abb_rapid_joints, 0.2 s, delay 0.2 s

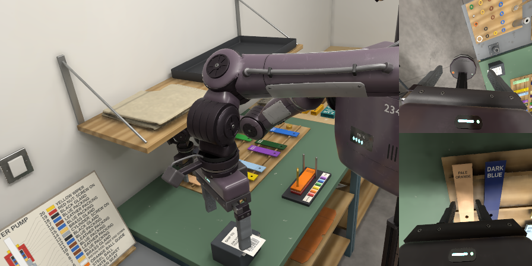R joints 15 44 58 31 -32 -75 29, 290 -747 37, 0 1 -100, -91 -42 0, 47. L joints 131 2 -116 75 -78 45 158, 512 -6 447, 0 0 -100, 0 -100 0, 110. Torso joints 866. Base. Camera 738 455 909, -35 -81 -47, -88 45 -13
T_ROB_R: MoveAbsJ [15.1,44.2,57.6,31.1,-32.2,-74.6,28.9], vmax, fine, tool0;
T_ROB_R: g_MoveTo 46.8;
T_ROB_L: MoveAbsJ [130.8,1.9,-116.5,75.3,-78.2,45.4,158.3], vmax, fine, tool0;
T_ROB_L: g_MoveTo 110.0;
Set_torso [866.0];
Set_base [0.0,0.0,0.0];

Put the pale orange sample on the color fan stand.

T_ROB_R: MoveAbsJ [15.6,44.9,56.4,28.4,-30.6,-72.5,27.6], vmax, fine, tool0;
T_ROB_L: MoveAbsJ [130.8,1.9,-116.5,75.3,-78.2,45.4,158.4], vmax, fine, tool0;
